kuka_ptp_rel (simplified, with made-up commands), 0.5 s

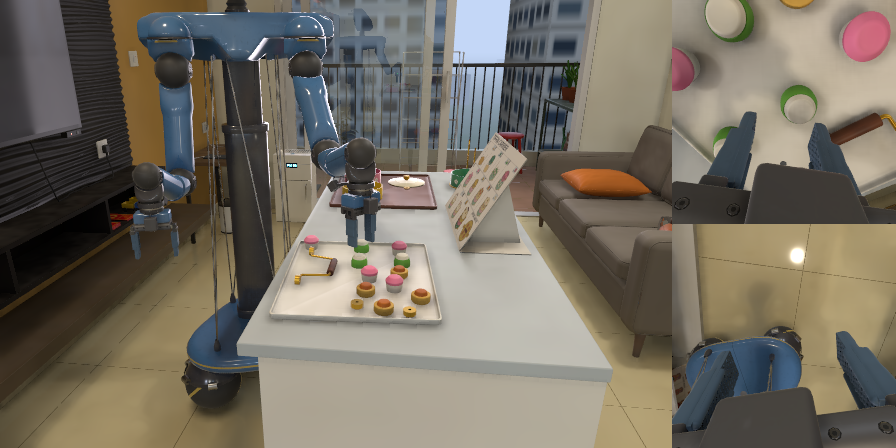R joints 9 4 111 0 -112 -9, 452 -271 807, 5 0 -100, 0 -100 0, 94. L joints 6 42 67 0 -106 25, 671 278 890, 6 1 -100, 52 -86 2, 51. Torso joints 627. Base. Camera 1843 7 1361, -93 16 -34, 17 98 -1

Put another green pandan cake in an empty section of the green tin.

R: PTP_REL {A1 0.02, A2 0.05, A3 -0.10, A4 0.01, A5 0.03, A6 -0.01}
L: PTP_REL {A1 -1.13, A2 5.02, A3 -9.62, A4 -0.34, A5 1.42, A6 -0.55}
